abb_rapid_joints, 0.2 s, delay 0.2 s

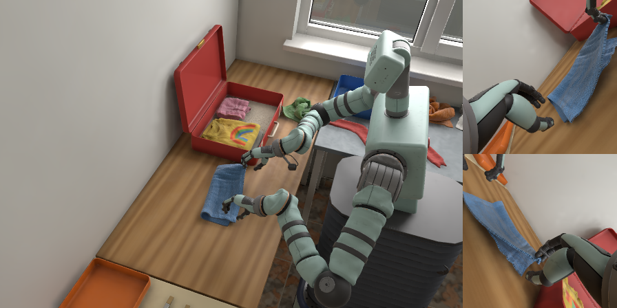R joints 56 24 -60 116 27 -103 91, 497 32 72, 38 2 -93, 87 33 36, 30, tips 13 18 104, 17 61 105, 3 61 105. L joints 17 63 -23 135 26 -72 78, 483 261 72, 38 2 -93, -92 11 -37, 30, tips 12 -18 104, 18 -60 105, 3 -61 105. Torso joints 154. Base. Camera 222 1170 1171, 22 -71 -67, -94 -33 4
T_ROB_R: MoveAbsJ [55.6,23.8,-59.7,116.1,26.7,-102.7,91.2], vmax, fine, tool0;
T_ROB_R: g_MoveTo 29.6;
T_ROB_R: Set_thumb [12.9,18.4,104.5];
T_ROB_R: Set_index [17.2,60.6,105.0];
T_ROB_R: Set_middle [3.4,60.8,105.3];
T_ROB_L: MoveAbsJ [16.5,63.3,-23.3,135.3,26.4,-71.7,78.1], vmax, fine, tool0;
T_ROB_L: g_MoveTo 29.7;
T_ROB_L: Set_thumb [12.2,-18.1,104.4];
T_ROB_L: Set_index [18.2,-60.2,105.2];
T_ROB_L: Set_middle [3.2,-60.7,105.4];
Set_torso [154.3];
Set_base [0.0,0.0,0.0];

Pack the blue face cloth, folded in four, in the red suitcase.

T_ROB_R: MoveAbsJ [55.9,23.3,-58.6,115.0,28.8,-103.1,90.8], vmax, fine, tool0;
T_ROB_R: g_MoveTo 29.9;
T_ROB_R: Set_thumb [12.8,17.4,104.5];
T_ROB_R: Set_index [17.2,60.7,106.0];
T_ROB_R: Set_middle [3.6,59.6,105.1];
T_ROB_L: MoveAbsJ [18.6,63.0,-24.1,134.1,29.3,-72.8,77.6], vmax, fine, tool0;
T_ROB_L: g_MoveTo 30.0;
T_ROB_L: Set_thumb [12.3,-18.2,104.5];
T_ROB_L: Set_index [18.1,-60.2,105.2];
T_ROB_L: Set_middle [3.3,-60.3,105.4];
